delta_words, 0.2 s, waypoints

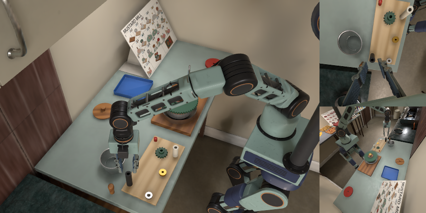R -116 935 603, -1 100 0, 100 1 -3, 39. Base. Camera 1070, 0 72 70, 100 0 0

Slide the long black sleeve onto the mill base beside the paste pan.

R left 1 down 10 away 4 B500500500
